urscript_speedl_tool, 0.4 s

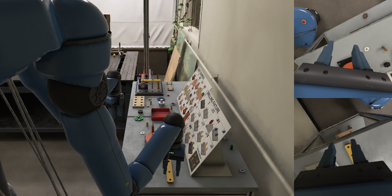R 96 676 781, 0 100 0, -97 0 24, 40. L -170 638 1177, 0 100 0, 60 0 80, 48. Base. Camera 798, 0 41 91, 100 0 0

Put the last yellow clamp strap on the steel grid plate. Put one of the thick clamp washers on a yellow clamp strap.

speedl(in_tool([0.000, 0.000, 0.000, 0.00, 0.00, 0.00]), a=5) # right
rq_move(147) # right
speedl(in_tool([-0.001, 0.000, 0.000, 0.00, 0.00, 0.00]), a=5) # left
rq_move(124) # left
set_base([0.047, -0.245, 0.166])
